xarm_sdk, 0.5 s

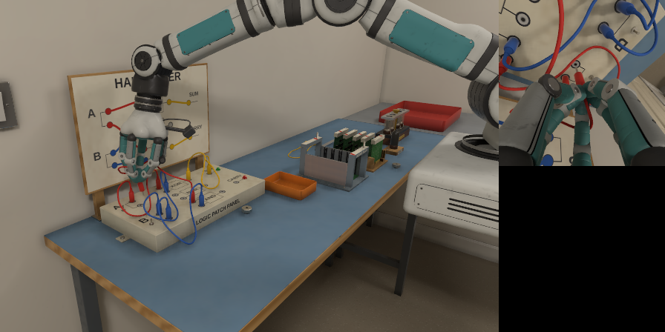R 705 346 117, 2 22 -97, 31 92 22, 3, tips 0 -4 140, 9 1 145, 7 10 148, -7 10 148, -9 0 145. Base. Camera 28 830 440, 56 -75 -35, -80 -61 1
arm.set_servo_cartesian([705.4, 345.8, 117.2, 167.4, -3.2, 162.0])
arm.set_gripper_position(15)
arm.move_thumb(0.0, -4.1, 140.2)
arm.move_index(8.6, 0.8, 145.2)
arm.move_middle(6.7, 10.1, 147.7)
arm.move_ring(-6.8, 9.8, 147.6)
arm.move_little(-8.7, 0.4, 145.0)
base.move(0.0, 0.0, 0.0)

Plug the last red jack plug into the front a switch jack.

arm.set_servo_cartesian([700.2, 341.0, 110.5, 161.0, -1.0, 162.1])
arm.set_gripper_position(0)
arm.move_thumb(0.0, 2.0, 136.1)
arm.move_index(-6.1, 0.8, 136.2)
arm.move_middle(2.6, -2.9, 140.2)
arm.move_ring(-3.5, 3.2, 144.2)
arm.move_little(6.6, -0.7, 135.8)
base.move(0.0, 0.1, 0.0)
